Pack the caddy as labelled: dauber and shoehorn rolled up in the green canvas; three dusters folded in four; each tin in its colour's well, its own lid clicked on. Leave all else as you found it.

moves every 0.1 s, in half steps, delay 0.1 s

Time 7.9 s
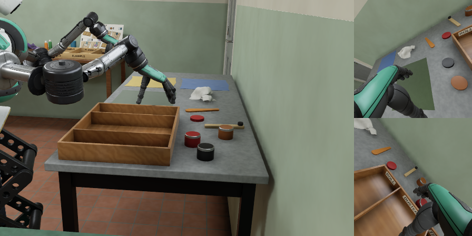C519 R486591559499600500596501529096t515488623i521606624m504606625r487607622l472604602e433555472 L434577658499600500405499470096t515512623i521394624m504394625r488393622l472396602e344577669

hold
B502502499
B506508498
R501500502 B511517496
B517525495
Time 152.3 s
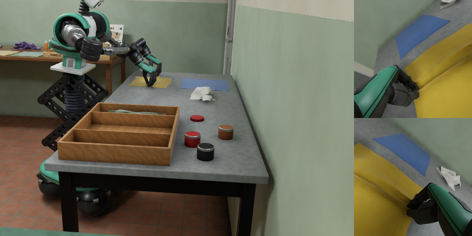C519 R464622756499600505600501493000t516539625i522551626m504550625r487547622l472549609e401564679 L467621816498600495400498507000t516461625i522449626m505451625r488453621l472451609e404594894

R499464498t503534483 L502464499500500497500
R499452498 L500450500500500497500
R497446500 L498446501
R496446501 L496448501
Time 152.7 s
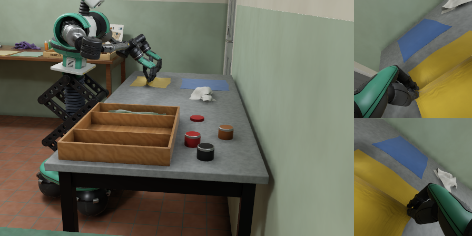C519 R463613756499600505600501493000t516540625i522552626m504550624r487547622l472549609e401561678 L467612816500600495400500507000t516461625i522449626m505451625r488453621l472451609e407592893

R496448501 L494448502
R496448501 L493446500
R493448500500500500500 L493448500
R491448501e502474499 L493448500
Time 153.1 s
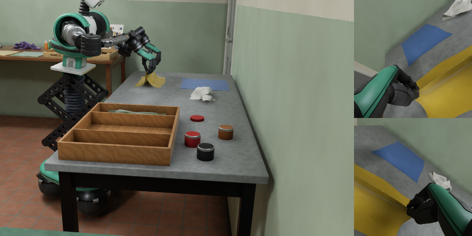C519 R462601756500600505600501493000t516540625i522552626m504550624r487547622l472549609e401557678 L466601816500600495400500507000t516461625i522449626m505451625r488453621l472451609e411589892

R490448500 L491448501
R490448500 L490448500
R490450500 L490450500
R488450501 L488450501e524470500
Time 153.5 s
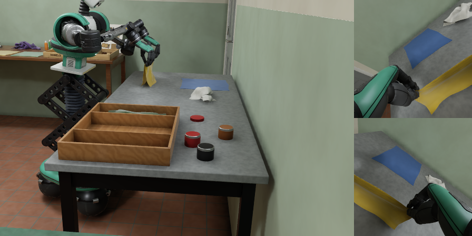C519 R460589756500600505600501493000t516540625i522552626m504550624r487547622l472549609e401552677 L464588816500600495400500507000t516461625i522449626m505451625r488453621l472451609e416586889

R490460503 L488458501e520466508
R493470500 L491470501e515472507
R496484501 L496484501
hold
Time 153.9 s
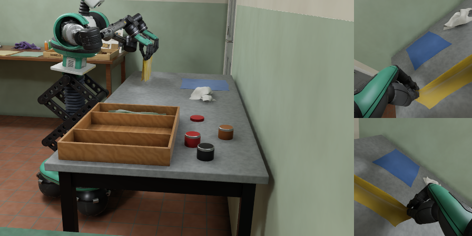C519 R459584756499600505600501493000t516540625i522552626m504550624r487547622l472549609e402550677 L462583816500600495400500507000t516461625i522449626m505451625r488453621l472451609e419581890

hold
hold
hold
L500500500
